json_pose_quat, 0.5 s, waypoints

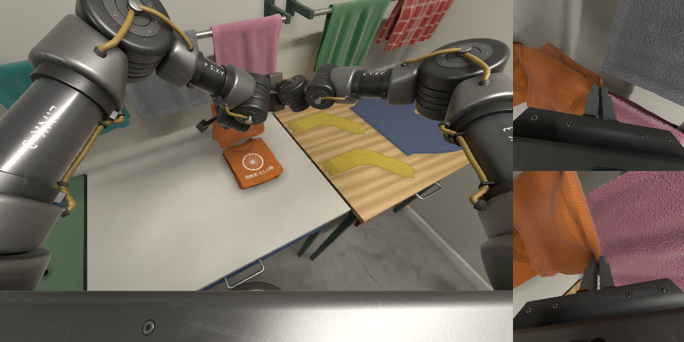R 764 -6 1146, 74 51 -44, 43 14 89, 6. L 692 129 1146, 81 37 -45, 39 22 89, 4. Base. Head 0 54. Camera 123 0 1560, 58 0 -81, 0 -100 0
{"right": {"position": [0.764, -0.006, 1.146], "rotation": [0.215, 0.443, 0.725, 0.482], "gripper": 0.006}, "left": {"position": [0.692, 0.129, 1.146], "rotation": [0.292, 0.444, 0.726, 0.437], "gripper": 0.004}, "base": [0.000, 0.000, 0.000], "head": [-0.001, 0.950]}

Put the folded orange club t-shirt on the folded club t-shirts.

{"right": {"position": [0.832, 0.024, 1.074], "rotation": [0.237, 0.427, 0.703, 0.517], "gripper": 0.005}, "left": {"position": [0.759, 0.159, 1.075], "rotation": [0.310, 0.430, 0.703, 0.474], "gripper": 0.002}}
